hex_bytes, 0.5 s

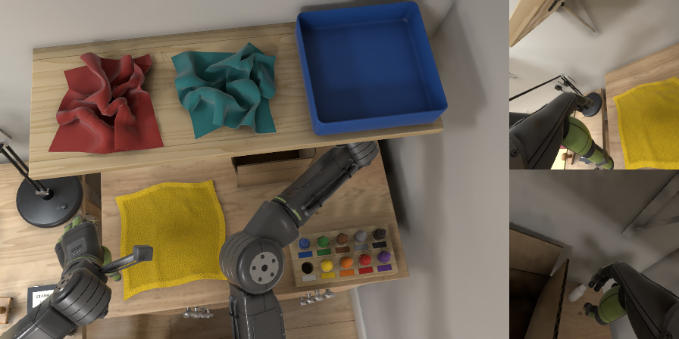R 207 949 445, -3 99 16, 25 -15 96, 28, tips 14 25 124, 24 68 125, 6 68 125, -10 40 66, -21 39 60. L -282 867 129, 0 100 0, 50 0 -87, 96, tips 15 12 123, 21 -106 124, 4 -106 125, -13 -107 122, -28 -104 102. Base. Camera 1044, 1 95 32, 100 -1 0

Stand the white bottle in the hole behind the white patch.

8A990185B7FD7F8824B48800800800800800800800800800800800800800800800800800800800800800000800800800800800800800800800800800800800800800800800800
